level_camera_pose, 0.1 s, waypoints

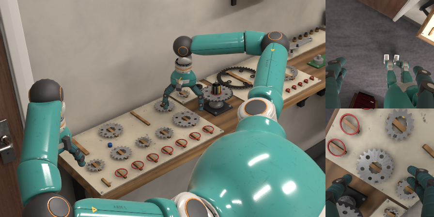R 26 1005 1603, -3 100 1, -98 -3 20, 107, tips 0 -63 145, 12 61 147, -12 62 146. L -280 808 980, 0 100 0, 50 0 87, 126, tips 0 75 145, 12 -74 147, -12 -74 147. Base. Camera 1913, -3 53 85, 100 5 0
R506751651497600501402497520107t500500500i500500500m500500500 L430702495500600500550500587126t500500500i500500500m500500500 B500500500

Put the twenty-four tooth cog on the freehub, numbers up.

R507757651496600501402496520107t500499501
